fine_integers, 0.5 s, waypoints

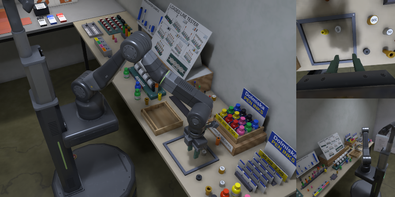R 360 -541 83, 0 1 -100, -2 -100 -1, 37. Base. Camera -170 -1174 1088, 33 68 -65, 89 -45 -1
35953,-54119,8320,-31339,236,-6,3734,0,0,0

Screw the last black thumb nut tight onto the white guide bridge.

35564,-62370,5736,-31348,-188,-16,3734,-1,8,0
